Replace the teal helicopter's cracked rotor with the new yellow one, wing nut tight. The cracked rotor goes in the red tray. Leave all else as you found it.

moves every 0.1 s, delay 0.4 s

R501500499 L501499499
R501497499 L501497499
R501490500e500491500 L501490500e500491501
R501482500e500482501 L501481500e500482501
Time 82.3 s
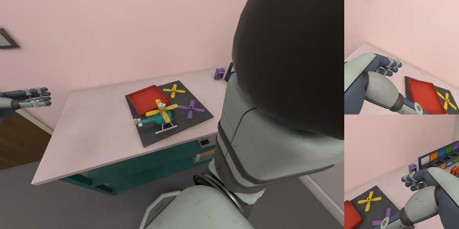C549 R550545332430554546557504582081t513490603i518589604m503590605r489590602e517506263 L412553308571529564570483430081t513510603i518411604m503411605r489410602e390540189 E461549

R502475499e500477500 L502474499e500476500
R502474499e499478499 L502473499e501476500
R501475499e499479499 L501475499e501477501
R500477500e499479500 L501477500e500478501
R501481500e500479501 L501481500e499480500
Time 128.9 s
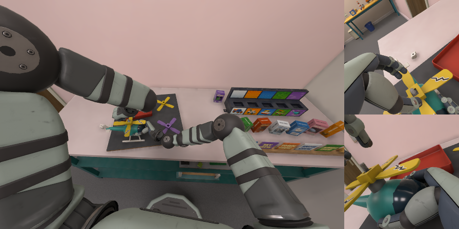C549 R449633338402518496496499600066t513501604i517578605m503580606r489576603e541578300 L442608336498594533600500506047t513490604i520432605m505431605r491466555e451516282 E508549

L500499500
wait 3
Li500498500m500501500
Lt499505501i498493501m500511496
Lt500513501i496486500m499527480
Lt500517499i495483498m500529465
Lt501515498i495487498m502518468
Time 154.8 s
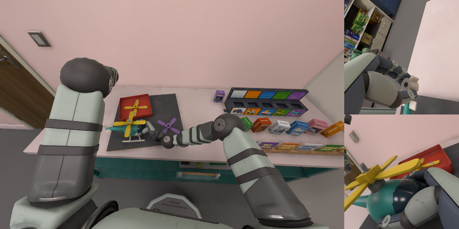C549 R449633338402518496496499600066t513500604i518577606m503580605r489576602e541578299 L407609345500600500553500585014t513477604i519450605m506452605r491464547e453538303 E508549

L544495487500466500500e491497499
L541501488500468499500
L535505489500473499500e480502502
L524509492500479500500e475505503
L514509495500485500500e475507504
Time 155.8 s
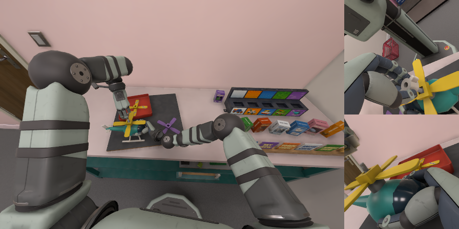C549 R449632338402518496496499600066t513500604i518577606m503580605r489576602e541578300 L442605336500600500456500590014t513477604i519450605m506452605r491464547e441534301 E508549

hold
Ri498482500r502496500
L501500497
hold
hold
hold
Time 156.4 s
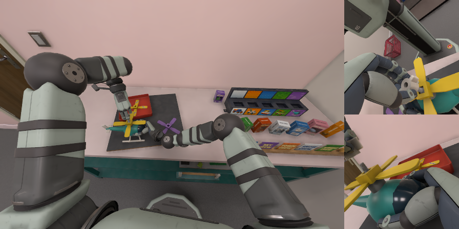C549 R449633338402518496496499600066t513500604i518577606m503580605r489576602e541578300 L443606336500600500455500589014t513477604i519450605m506452605r491464547e440535301 E508549

L503504499t501479493i499509497m499511495
L504508499t501478492
L503508499i499510497m498511494e494506503
L502505499m498512494e494503501
L501503498e495502501
L501503498e496503501
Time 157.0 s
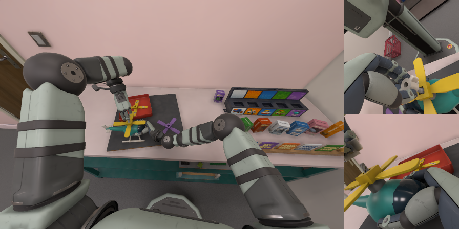C549 R449633338402518496496499600066t513500604i517577606m503580605r490576602e541578300 L443607336500600500455500589013t513476604i519450605m506452605r491464547e439535302 E508549

L501504498e496503501
L500505499500501500500t502480493m500511494e499503502
L500505499500507500500
L500504499500515500500
L499504499500525501500t502481494m499511495
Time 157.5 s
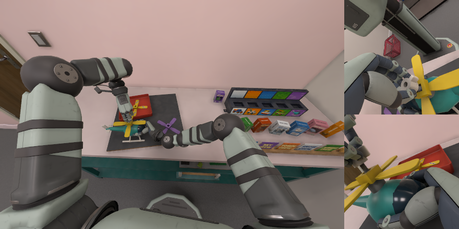C549 R449633338402518496496499600066t513500604i517577606m503580605r490576602e541578300 L444610336500600500455500589012t512476604i520450605m505452605r491464547e435537302 E508549

L499504499500534501500
L500501498500545500500
L500501498500552500500
L500501499500556500500t500481493i498509496m500508496
L500501500500556500500
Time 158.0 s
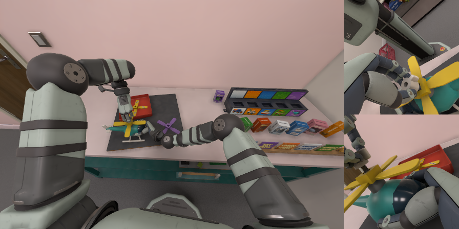C549 R449633338402517496496499600066t513500604i517577606m503580605r490576602e541578300 L443611336500600500479500598013t514476604i521450605m505453605r491464547e447534301 E508549

L499501500500556500500t499482494
L499501500500556501500t499480493i498511496m499510495
L500501500500557501500e513481472
L500501500500557500500e494479477
L500501501500557500500
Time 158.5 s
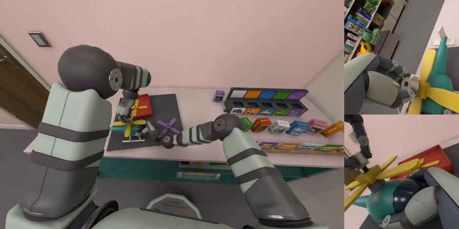C549 R449633338402518497496499600066t513500604i517577606m503580605r490576602e541578300 L443610336500600500564500577013t514476604i521449605m506452605r491464547e467527291 E508549

L500501501500556500500
L501501500500556500500
L502501500500557500500
L502501500500557500500
L502501500500556500500
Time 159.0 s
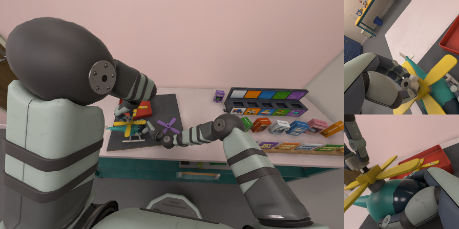C549 R449633338402518497496499600066t513500604i517577606m503580605r490576602e541578300 L442611336500600500599500488012t513476604i521450605m505452605r491464547e467516277 E508549

L503501499500555499500
L503501499500555499500e439497494
L503502498500555500500e447503498
L504501498500555500500
L505500498500556500500
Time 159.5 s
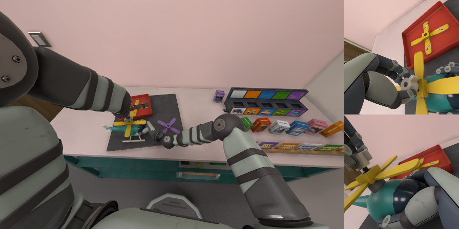C549 R449633338402518496496499600066t513500604i517577606m503580605r490576602e541578300 L442611337499600500545500411012t513476604i521450605m505452605r491464547e448509268 E508549

L503500498500557499500
L502501497500557499500t503480493i497511496
L502501497500556500500
L503500497500556500500
L502500497500557500500
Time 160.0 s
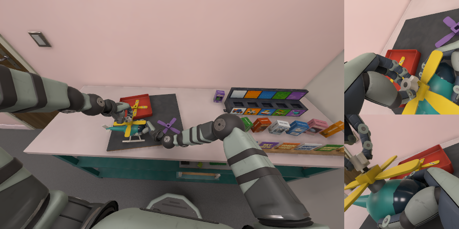C549 R449632338402517496496499600066t513500604i517577606m503580605r490576602e542578300 L443611337499600500461500408012t511476604i521450605m505452605r491464547e425511267 E508549

L501500497500556500500
L501500497500557500500
L501499497500556500500
L501499497500556501500
L500499497500556501500
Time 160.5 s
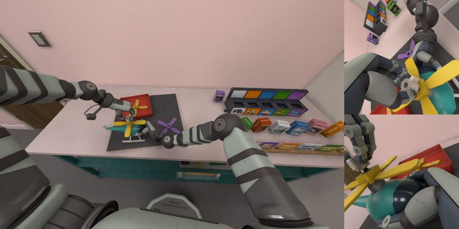C549 R449633338402517496496499600066t513500604i517577606m503580605r490576602e542578300 L443611337500600501400500493013t512477604i520451605m505453605r491464547e416523282 E508549

L500499497500554501500
L500499497500547500500
L500499498500537500500
L500499498500521500500
L500499498500508501500
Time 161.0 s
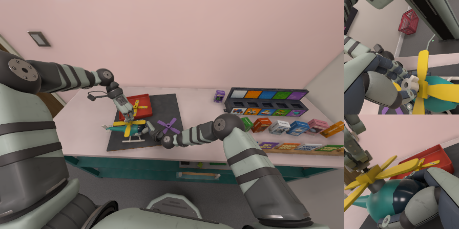C549 R449633338402518496496499600066t513500604i517577606m503580605r490576602e542578299 L443611336500600501433499574013t513477604i520451605m505453605r491464547e424531295 E508549

hold
hold
L500499499500498500500t501482495i498509497m500507497
L500499499500497500500t500493499i499503499m500503499
L500499498500496500500t500501500i500500499m500500499
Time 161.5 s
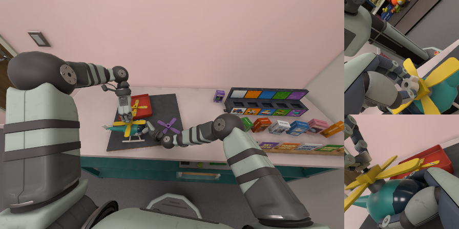C549 R449633338402518497496499600066t513500604i517577606m503580605r490576602e541578299 L443611336500600500481500598013t513477604i520450605m505453605r491464547e435534300 E508549

L501499498500496500500i500499500m500499500
L501499499500496500500t500501500
L501499499500496500500i500499500m500499500
L501499499501495500500t500502500i500498500m500498500
L501499498501494500500t500505500i500492500m500492500r500501502
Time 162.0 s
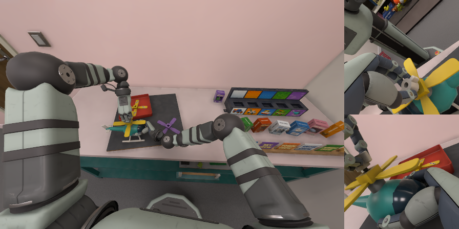C549 R449633338402518496496499600066t513500604i517577606m503580605r490576602e541578300 L443611336500600500477500597016t513478605i520449605m505452605r491464547e433534300 E508549

L500499498500489500500t500507500i500490500m500485500r500501504
L501499498500483500500t500509500i500488500m500485500r500502505
Ri499483500r500496500 L501500499500474500500t500510500i500489500m500487500r500501505
L501499499500465500500i500491500r500501504
L501499499500456500500t500504500i500495500r500500503
